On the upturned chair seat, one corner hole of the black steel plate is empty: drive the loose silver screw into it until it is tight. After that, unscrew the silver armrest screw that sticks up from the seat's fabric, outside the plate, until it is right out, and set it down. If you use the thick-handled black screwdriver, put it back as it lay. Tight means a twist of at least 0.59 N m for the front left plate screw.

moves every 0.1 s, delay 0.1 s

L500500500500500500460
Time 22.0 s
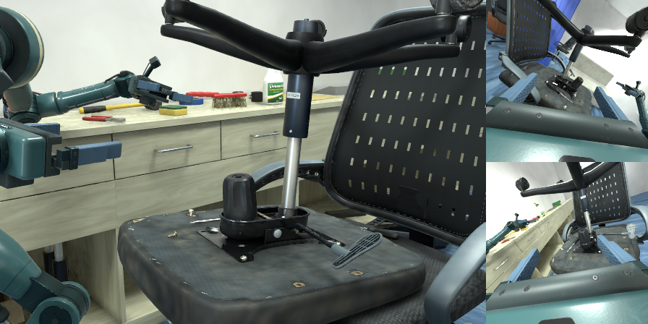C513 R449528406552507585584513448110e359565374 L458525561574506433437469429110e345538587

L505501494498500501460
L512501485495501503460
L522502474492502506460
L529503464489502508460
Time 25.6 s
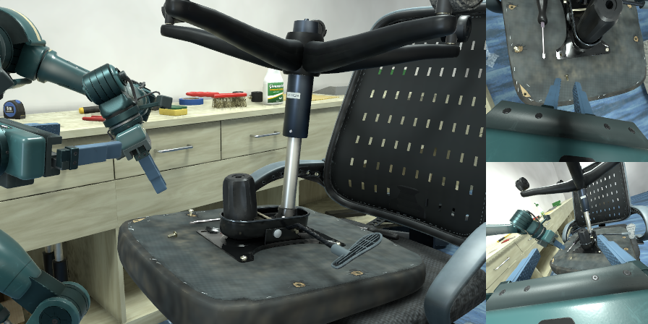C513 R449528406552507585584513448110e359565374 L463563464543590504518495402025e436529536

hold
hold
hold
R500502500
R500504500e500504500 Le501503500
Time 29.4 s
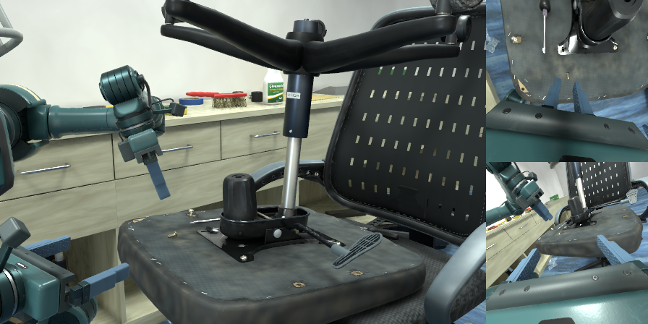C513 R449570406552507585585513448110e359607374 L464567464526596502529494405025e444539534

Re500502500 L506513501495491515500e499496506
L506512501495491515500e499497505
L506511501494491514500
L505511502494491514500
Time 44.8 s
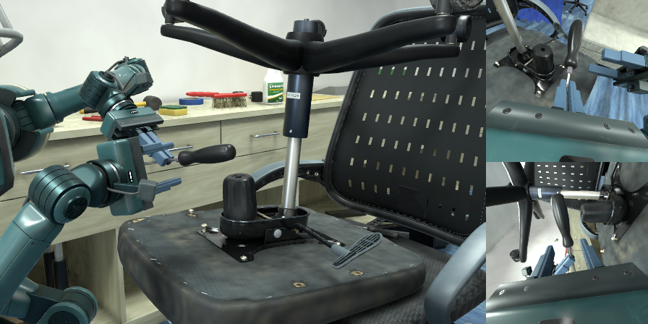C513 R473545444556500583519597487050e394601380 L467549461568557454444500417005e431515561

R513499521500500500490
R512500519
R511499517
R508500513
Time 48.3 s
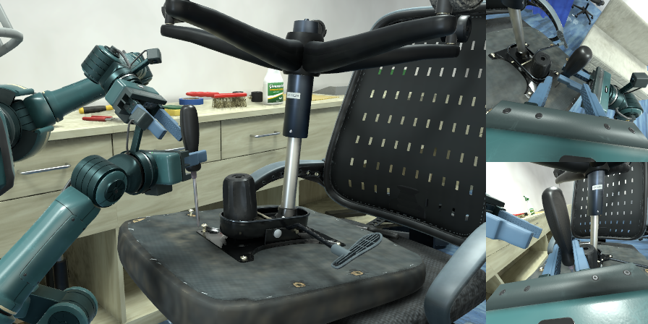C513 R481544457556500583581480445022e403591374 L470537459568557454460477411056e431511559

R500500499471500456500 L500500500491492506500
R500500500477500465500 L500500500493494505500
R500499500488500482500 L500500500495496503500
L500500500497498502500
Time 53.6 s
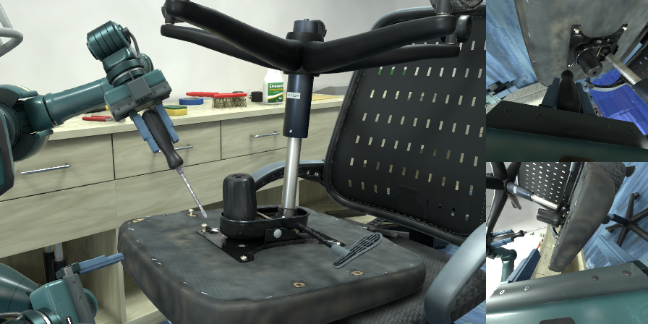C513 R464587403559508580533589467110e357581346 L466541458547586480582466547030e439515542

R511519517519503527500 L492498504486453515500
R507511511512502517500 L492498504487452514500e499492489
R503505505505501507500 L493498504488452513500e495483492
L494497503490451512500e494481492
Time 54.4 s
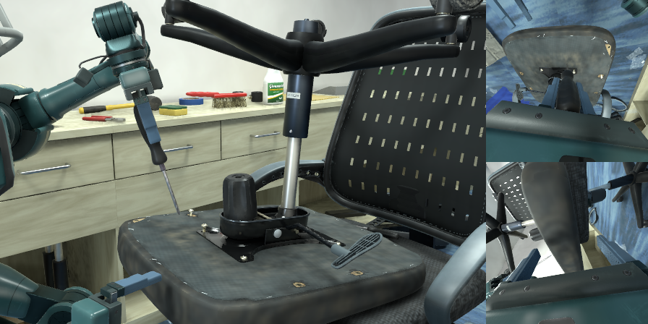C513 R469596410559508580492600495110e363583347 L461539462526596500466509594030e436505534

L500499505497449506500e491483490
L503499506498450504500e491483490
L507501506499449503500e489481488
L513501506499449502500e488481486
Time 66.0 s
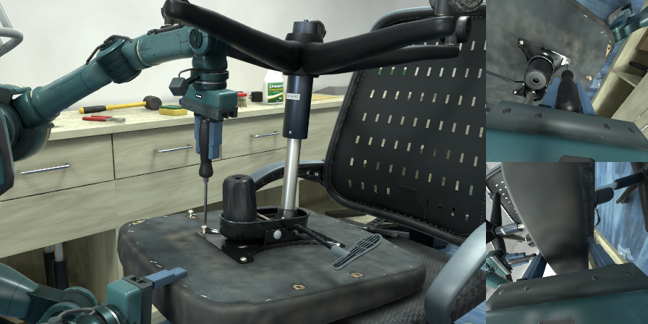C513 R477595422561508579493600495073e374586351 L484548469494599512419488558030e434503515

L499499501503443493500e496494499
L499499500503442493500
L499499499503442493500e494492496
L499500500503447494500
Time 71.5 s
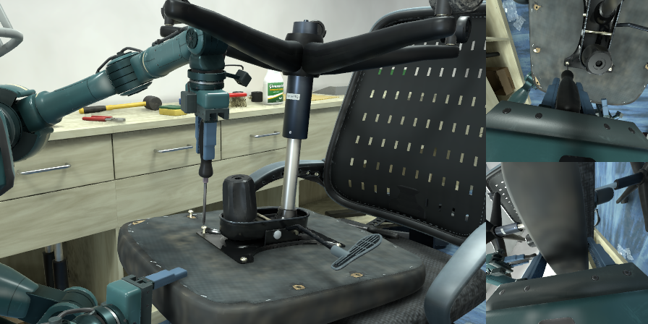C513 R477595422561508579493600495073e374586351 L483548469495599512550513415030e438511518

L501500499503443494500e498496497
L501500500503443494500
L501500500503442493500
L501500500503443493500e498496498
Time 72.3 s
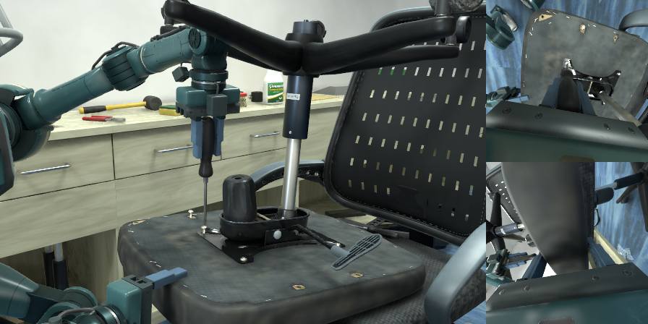C513 R477595422561508579493600495073e374586351 L484548468494599511574496567030e437507516

L500499501503443494500
L500500501503443494500e497495499
L500500501503442493500
L500499500503443493500
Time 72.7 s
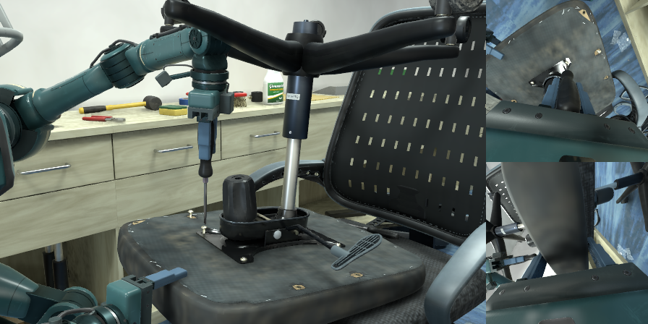C513 R477595422561508579493600495073e374586351 L484548469494599512500488599030e436505515

L500499501503443493500e497494500
L500499502503442493500
L499499501503442493500
L499500501503442493500e497494499
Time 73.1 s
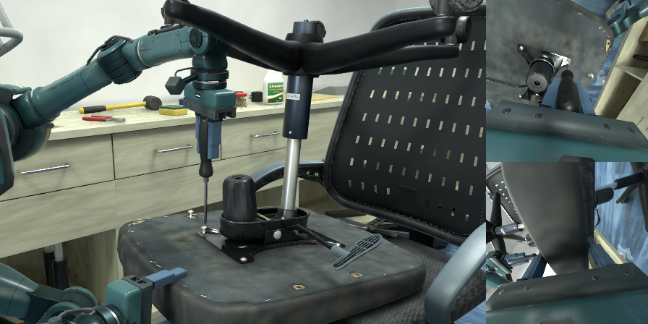C513 R477595422561508579493600495073e374586351 L484548469494599512434487574030e435504515

L499500500503443493500
L499500500503443493500
L499499500503442493500e495492497
L499499500503447494500
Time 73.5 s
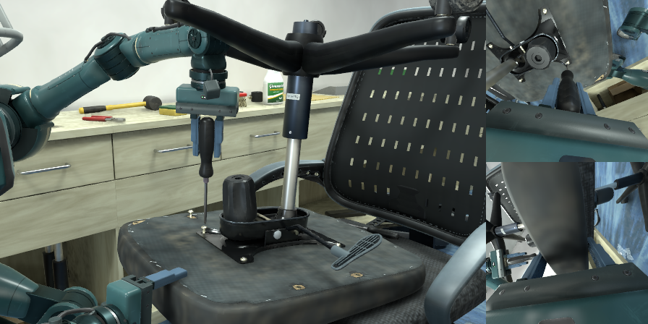C513 R477595422561508579493600495073e374586351 L484548469495599512400495500030e434502515

L499499500502466496500
hold
L500500500500498500500
hold
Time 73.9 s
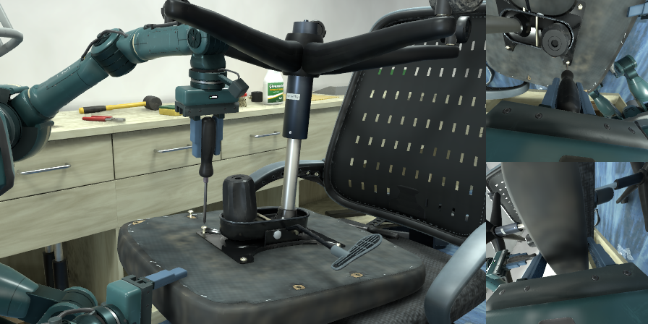C513 R477595422561508579493600495073e374586351 L484548469494599512413501451030e432500514

L500500499500500500500
L500500500
L499504500
L499507500500504500500
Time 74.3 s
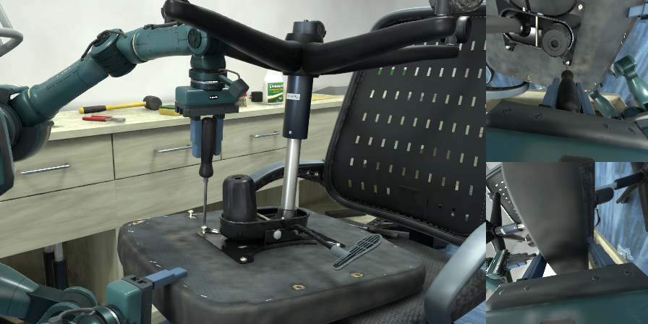C513 R477595422561508579493600495073e374586351 L484549469494599512413501450030e433500515

L500506500499523503500
L501502501498543505500e503505502
L501502501497554507500
L501502501497557507500
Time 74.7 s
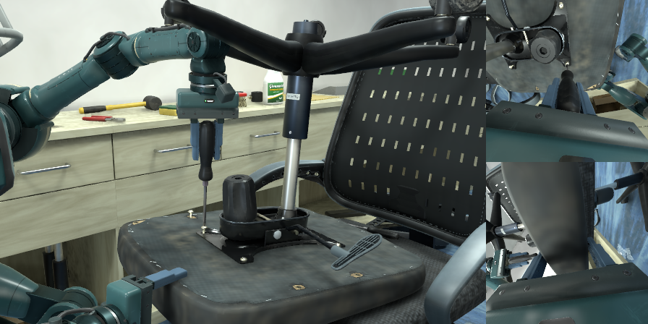C513 R477595422561508579493600495073e374586351 L484550469494599511401496489030e433501515

L502502501497558507500e504506502
L501502500497558507500
L501502500497558506500
L501502500497559506500e503505501
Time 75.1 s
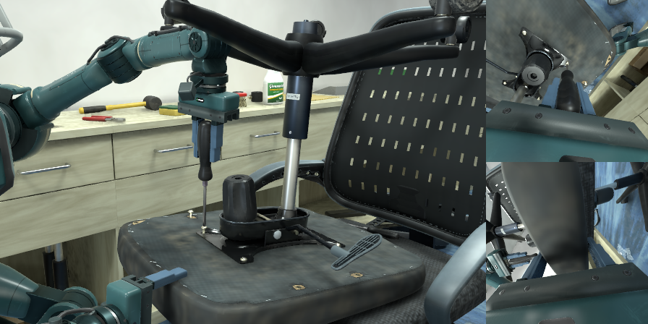C513 R477595422561508579493600495073e374586351 L484550469494599512426488566030e435504516

L501502500497558506500
L501503499497557506500
L501503499497558506500e503505500
L501503499497558507500
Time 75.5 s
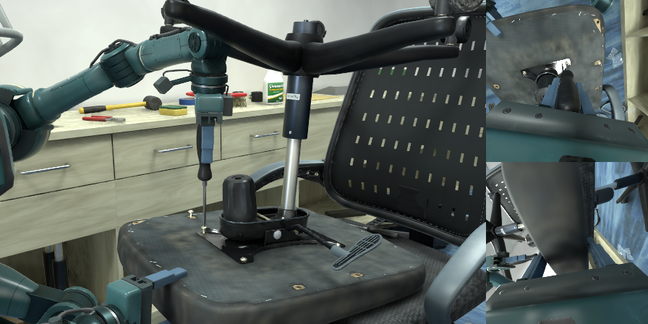C513 R477595422561508579493600495073e374586351 L484550469494599512510489599030e436507516

L501503499497558506500
L500503499496558506500e503504503
L500503499496558507500
L500503499496558507500
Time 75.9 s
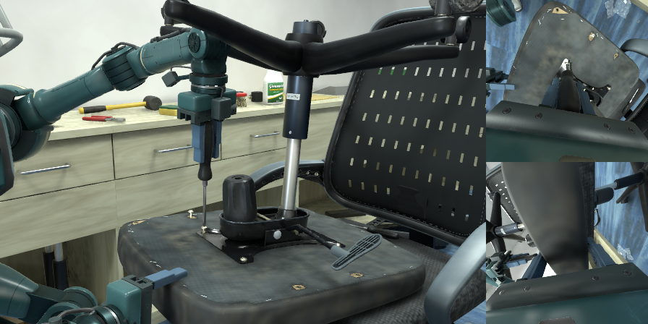C513 R477595422561508579493600495073e374586351 L484550469494599512574496567030e437508516

L499503499496558507500e502504504
L499502500496558507500
L499503500496558507500
L499503500496558507500e502504504
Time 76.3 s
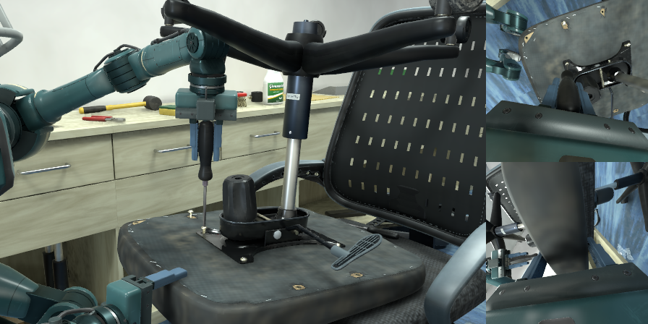C513 R477595422561508579493600495073e374586351 L484550468495599513599507491030e438509517

L499502500496558507500
L499502500496559508500
L499502501496558508500e503504503
L499502501496557508500
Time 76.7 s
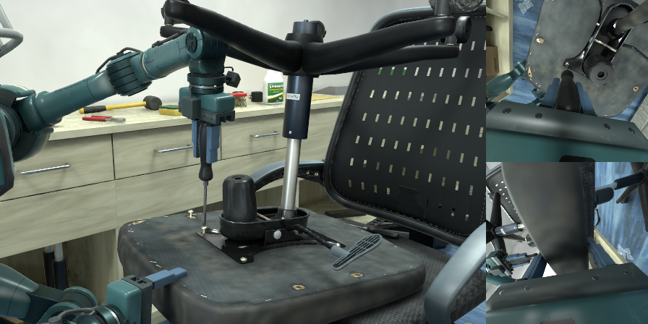C513 R477595422561508579493600495073e374586351 L483550469495599512560513421030e439511518

L499502501497558508500
L500503501497559508500e501504501
L500502501497558508500
L500502501497554507500
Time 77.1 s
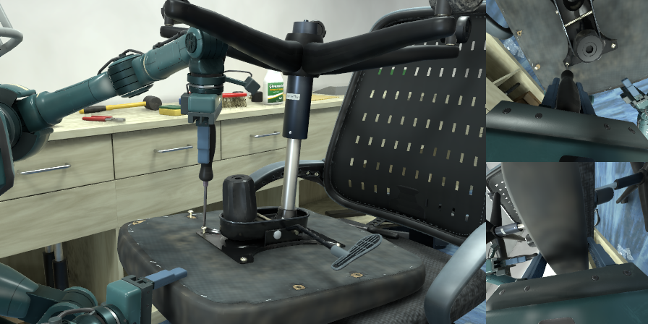C513 R477595422561508579493600495073e374586351 L483550469495599512470510405030e439513519

L499502501498535505500
hold
L500502501500503501500
hold
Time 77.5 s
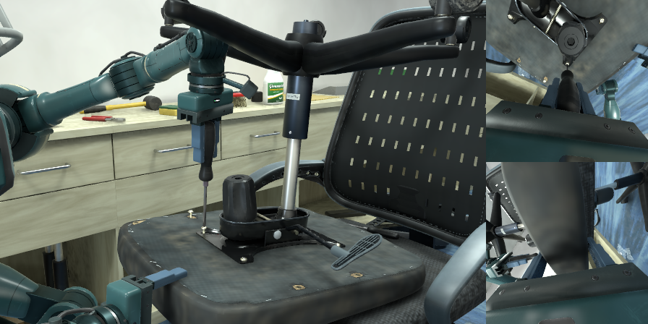C513 R477595422561508579493600495073e374586351 L483550469495599511443507418030e440514519

hold
L500498500
L500494500501496500500
L500494500502477498500e497494496
L499497499503456495500e497494498
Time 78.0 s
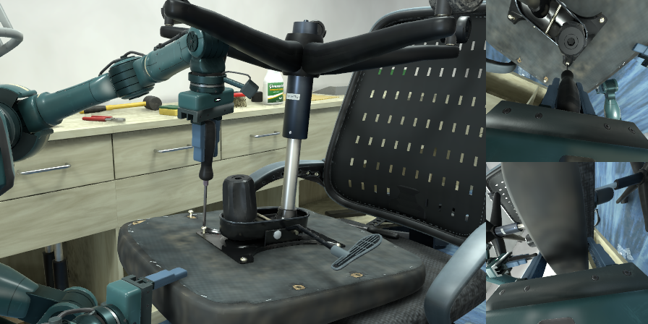C513 R477595422561508579493600495073e374586351 L484549469494599512443507418030e439513518

L499499499503444493500
L500500499503443493500
L500500499503443493500e498496499
L500500499503444493500
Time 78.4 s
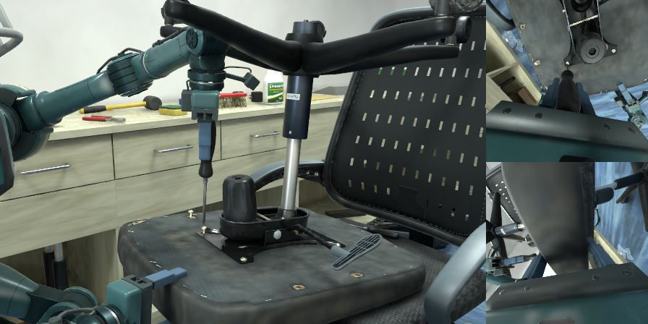C513 R477595422561508579493600495073e374586351 L483548469494599512512512402030e439512518

L500499499503443493500
L501500499503442493500e499496498
L501500499503442494500
L501499500503443493500
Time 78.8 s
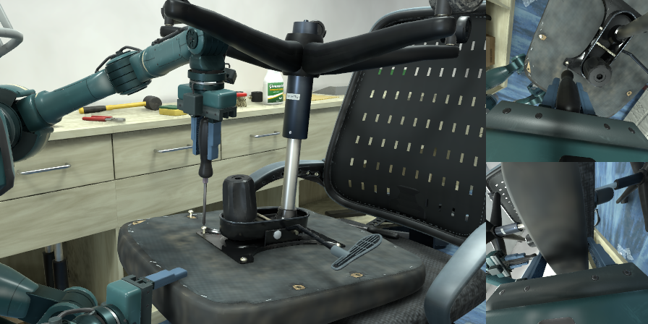C513 R477595422561508579493600495073e374586351 L484548468495599512581511443030e438510517

L501500500503443493500e498496498
L501500500503443493500
L501499500503442494500
L501500501503442494500e498495498
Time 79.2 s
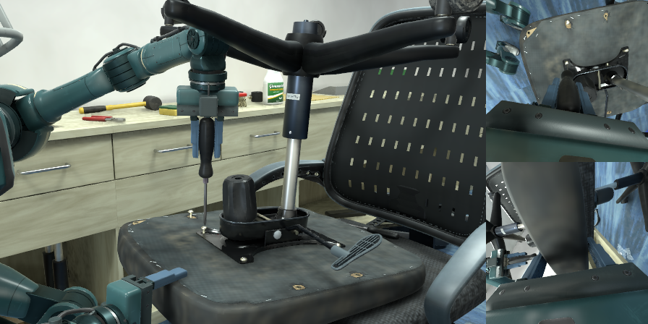C513 R477595422561508579493600495073e374586351 L484548468495599512595501531030e437509516

L501500501503443493500
L501499501504443493500
L500499501503443493500e499496499
L500500500503443493500
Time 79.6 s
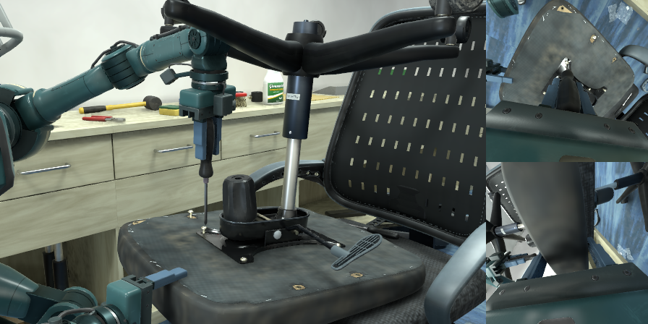C513 R477595422561508579493600495073e374586351 L484548469494599512550493586030e437507516

L500499501503442493500e497494500
L500500501503442494500
L500499501503443493500
L500500501503443493500e496493500
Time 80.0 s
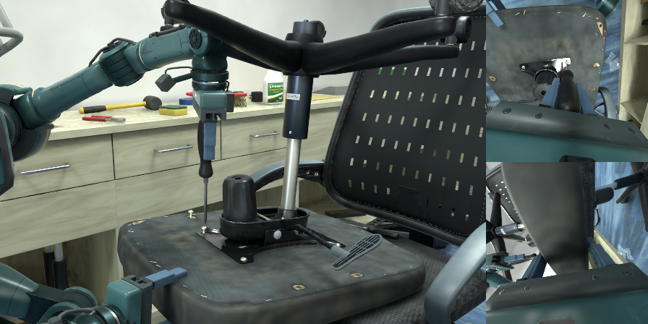C513 R477595422561508579493600495073e374586351 L484548469494599512469487594030e436505516

L499499501503443493500
L499499500503443493500
L499499500503444493500e496494499
L499500501503443493500
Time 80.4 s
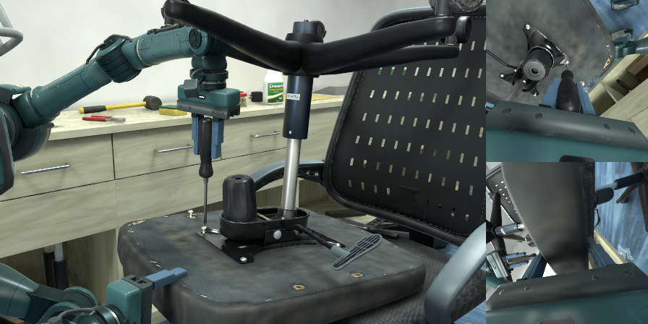C513 R477595422561508579493600495073e374586351 L484548469494599512409490540030e435503515

L498499500503442493500
L499499500503446494500e495494498
L499500500502465496500
hold
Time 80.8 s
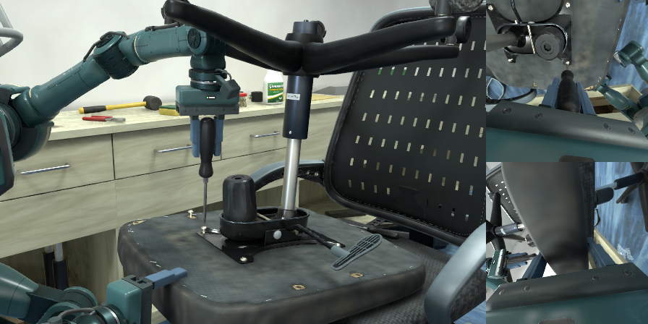C513 R477595422561508579493600495073e374586351 L484548469494599512408499461030e433501515

hold
L500499500500500500500
hold
L500500500
L500504500
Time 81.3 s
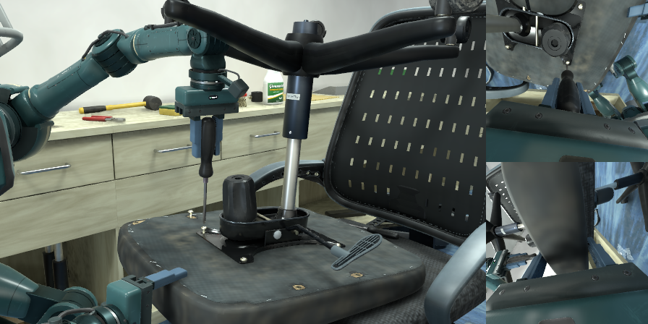C513 R477595422561508579493600495073e374586351 L484548469494599512413501450030e433500515

L500508500500504500500
L500506500499523503500
L501503501498544505500e503505503
L501502501497555507500
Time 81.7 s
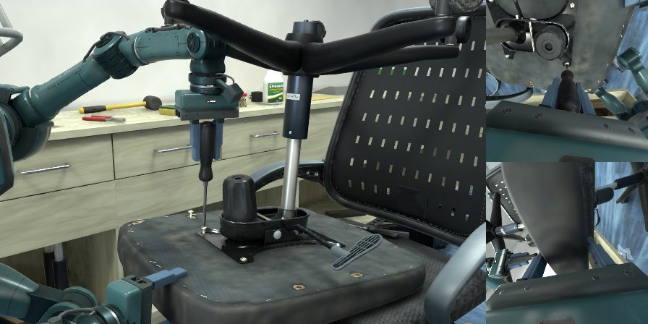C513 R477595422561508579493600495073e374586351 L484550469494599511402497480030e434501516

L501502501497557507500
L501502500498557506500e503506501
L501502500497558506500
L502502500497558507500
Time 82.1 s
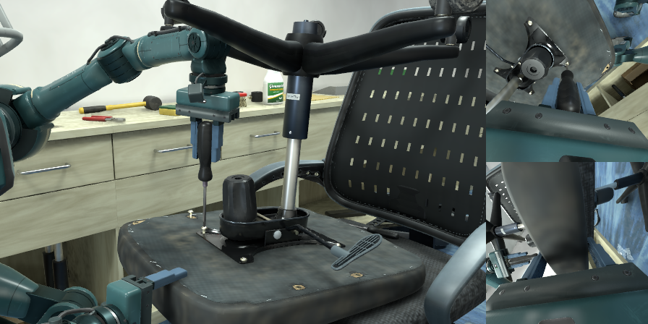C513 R477595422561508579493600495073e374586351 L484550469494599512414489549030e435504516

L502502500497558507500e503505500
L501502499497558506500
L501502499497558506500
L501502499497559506500e502505501
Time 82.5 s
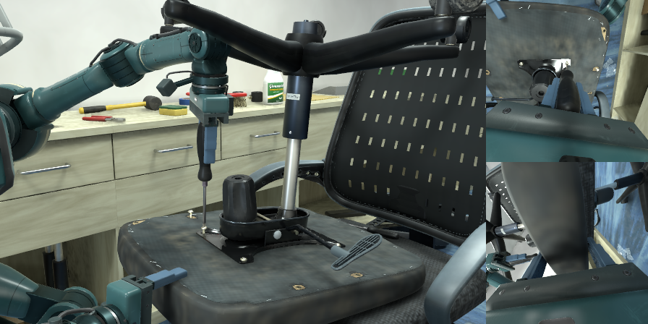C513 R477595422561508579493600495073e374586351 L484550469494599512479487597030e436506516

L501502499497558506500
L500502499496558506500
L500502499496558506500e503504503
L500502499496558506500
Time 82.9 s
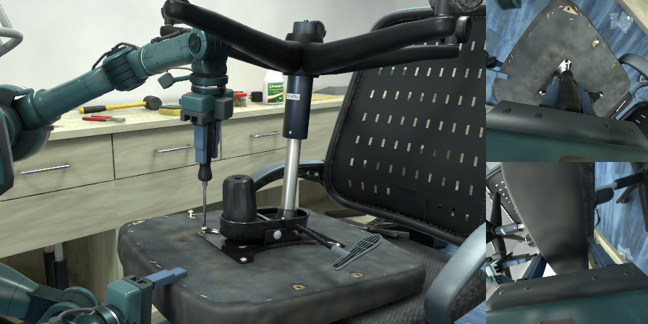C513 R477595422561508579493600495073e374586351 L484550469494599512558494581030e437508516

L500502499496558507500
L500502500496558507500e502504503
L499502500496558507500
L499502500496558507500
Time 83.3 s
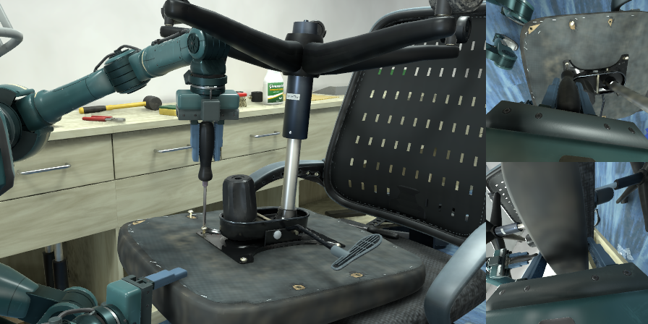C513 R477595422561508579493600495073e374586351 L484550468494599512600505501030e438510517

L499502500496558507500e502503503
L499502500496558507500
L499502500497557507500
L499502500497558508500e501505502
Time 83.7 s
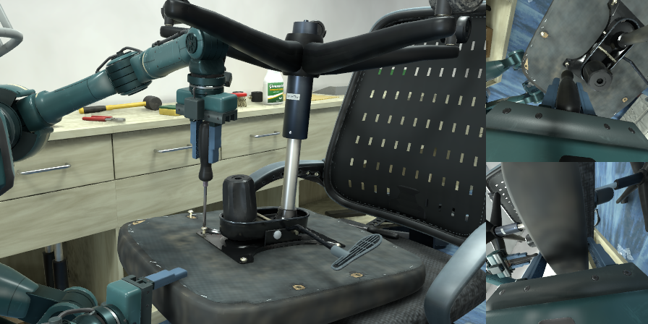C513 R477595422561508579493600495073e374586351 L483550469495599512575512435030e439511518

L499502501496558508500
L499502501496557508500
L499502501497557508500e501503501
L500502501497558508500
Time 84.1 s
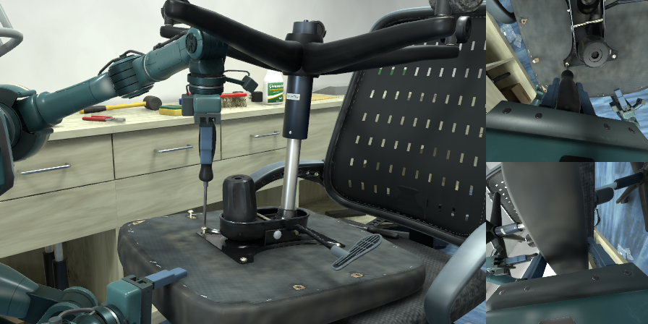C513 R477595422561508579493600495073e374586351 L483550469495599512491511401030e439513519

L500502501497554507500
L500502501498535505500
L499502501500514502500
hold
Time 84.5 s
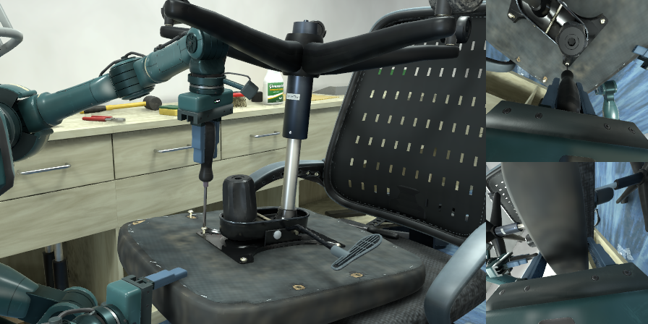C513 R477595422561508579493600495073e374586351 L483550469495599512442507419030e440514519

hold
L500498501
L501494501501496501500
L500494500502477498500e497494496
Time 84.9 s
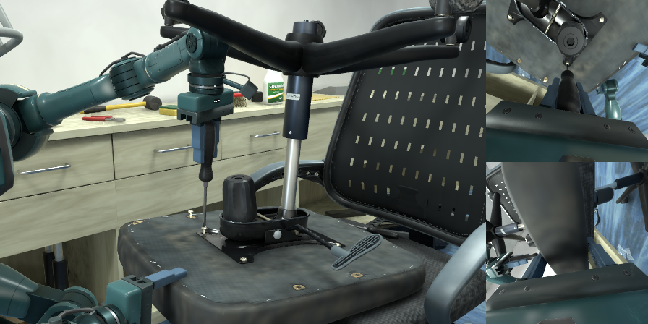C513 R477595422561508579493600495073e374586351 L483550469495599512442507419030e440514519

L499496499502456494500e498492499
L499499499503445493500e498495500
L500500499503442493500
L500500498503443493500
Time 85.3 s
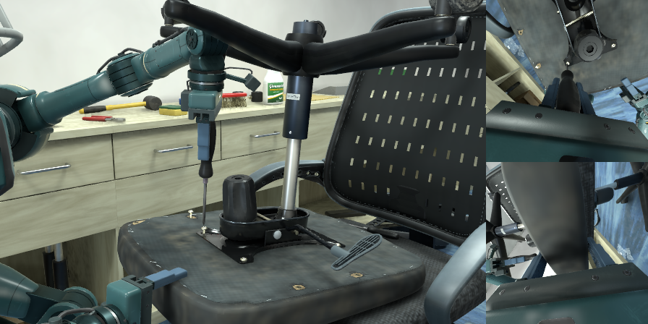C513 R477595422561508579493600495073e374586351 L483548469494599512501512401030e439512518

L500499499503442493500e499496498
L500500499503442493500
L501500499503443493500
L501500499503443493500e499496497
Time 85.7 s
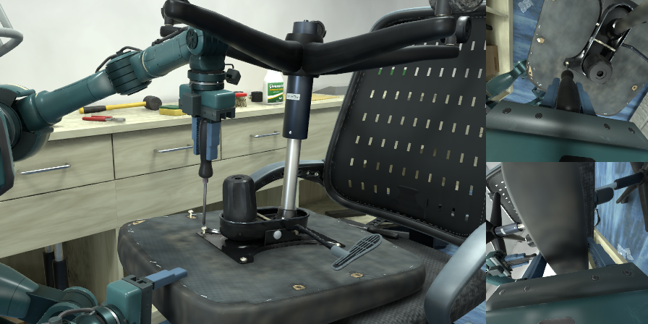C513 R477595422561508579493600495073e374586351 L483548468495599512575512435030e438511517

L501500500503443494500
L501499500503443493500
L501500500503442493500e498495498
L501499500503443493500
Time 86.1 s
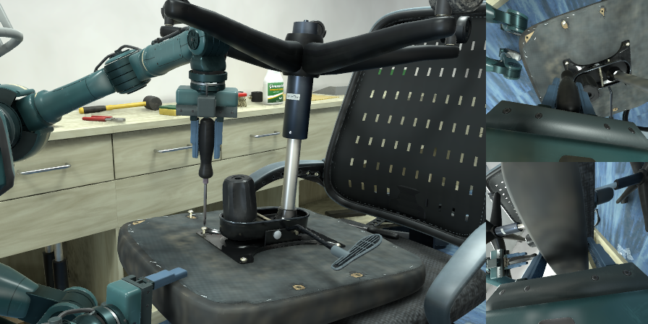C513 R477595422561508579493600495073e374586351 L484549468495599512598503522030e438509517

L501499501503443494500
L501500501503443494500e498496498
L500500500503443493500
L500499501503442493500
